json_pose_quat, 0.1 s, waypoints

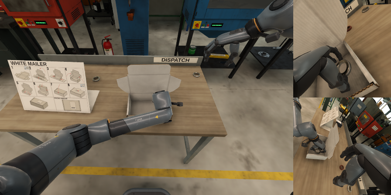R 599 -301 1150, 2 0 -100, 50 87 1, 66, tips 17 5 123, 27 88 125, 6 88 124, -16 88 121. L 576 -79 850, 0 0 -100, -100 -3 0, 31, tips 18 -14 110, 27 -77 110, 6 -45 63, -14 -43 56. Base. Head 0 50. Camera 127 -1 1466, 64 0 -77, 0 -100 0
{"right": {"position": [0.599, -0.301, 1.150], "rotation": [0.009, 0.259, 0.966, 0.001], "gripper": 0.066, "thumb": [0.017, 0.005, 0.123], "index": [0.027, 0.088, 0.125], "middle": [0.006, 0.088, 0.124], "ring": [-0.016, 0.088, 0.121]}, "left": {"position": [0.576, -0.079, 0.850], "rotation": [0.001, 0.716, -0.698, 0.002], "gripper": 0.031, "thumb": [0.018, -0.014, 0.110], "index": [0.027, -0.077, 0.110], "middle": [0.006, -0.045, 0.063], "ring": [-0.014, -0.043, 0.056]}, "base": [0.000, 0.000, 0.000], "head": [0.000, 0.872]}

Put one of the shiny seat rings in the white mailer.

{"right": {"position": [0.599, -0.300, 1.150], "rotation": [0.009, 0.257, 0.966, -0.001], "thumb": [0.017, 0.007, 0.124], "index": [0.027, 0.087, 0.125]}, "left": {"position": [0.581, -0.080, 0.817], "rotation": [-0.001, 0.720, -0.694, 0.005], "gripper": 0.016, "thumb": [0.019, -0.025, 0.109], "index": [0.026, -0.067, 0.107], "ring": [-0.013, -0.043, 0.056]}, "head": [0.012, 0.872]}
